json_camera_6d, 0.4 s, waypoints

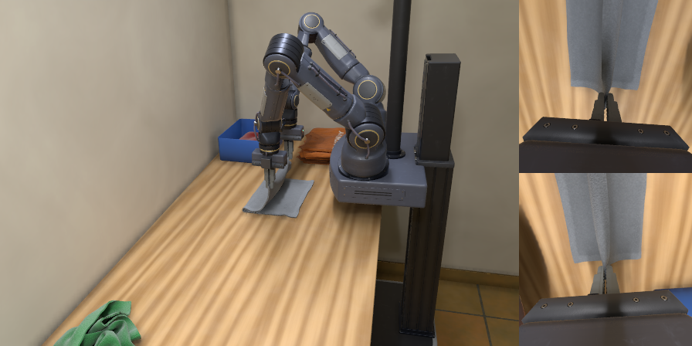R 116 -68 1810, 5 91 41, -95 -8 31, 3. L 36 38 1588, 3 91 42, 95 11 -30, 4. Base. Camera 809, -5 -91 -41
{"right": {"position": [0.116, -0.068, 1.810], "rotation": [-0.316, 0.408, -0.856, -0.947, -0.085, 0.309], "gripper": 0.003}, "left": {"position": [0.036, 0.038, 1.588], "rotation": [0.315, -0.407, 0.858, 0.949, 0.111, -0.296], "gripper": 0.004}, "base": [0.000, 0.000, 0.000]}

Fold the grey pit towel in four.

{"right": {"position": [0.157, -0.020, 1.816], "rotation": [-0.316, 0.407, -0.857, -0.948, -0.095, 0.305], "gripper": 0.000}, "left": {"position": [0.077, 0.086, 1.596], "rotation": [0.315, -0.404, 0.859, 0.949, 0.128, -0.288], "gripper": 0.000}, "base": [0.000, 0.000, 0.000]}
